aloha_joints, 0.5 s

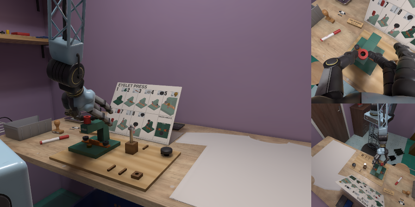R joints -30 44 18 120 17 -28 65, 582 527 167, 49 49 -72, 71 -71 0, 22, tips 0 -24 175, 30 94 176, 0 21 178, -30 96 176. Torso joints 695. Base. Camera 140 -244 405, 73 65 -21, 66 -75 0
[-0.527, 0.773, 0.316, 2.091, 0.299, -0.490, 1.131, 0.15, 0.000, -0.024, 0.175, 0.030, 0.094, 0.176, 0.000, 0.021, 0.178, -0.030, 0.096, 0.176, 0.695, 0.000, 0.000, 0.000]

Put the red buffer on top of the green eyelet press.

[-0.524, 0.784, 0.318, 2.091, 0.293, -0.501, 1.132, 0.05, 0.000, -0.013, 0.172, 0.030, 0.094, 0.176, 0.000, 0.004, 0.172, -0.030, 0.095, 0.177, 0.695, 0.000, 0.000, 0.000]
